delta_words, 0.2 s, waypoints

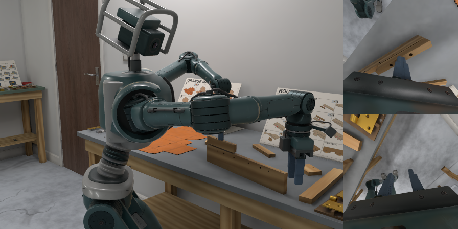R 340 392 993, 0 100 -1, 4 -1 -100, 40. L 198 417 1494, 1 100 0, 21 0 98, 0. Base. Camera 542, 0 21 98, 100 1 0

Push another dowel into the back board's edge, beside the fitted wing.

R right 1 down 1 tipaway 0 L down 22 tipaway 0 open 1 B500500500
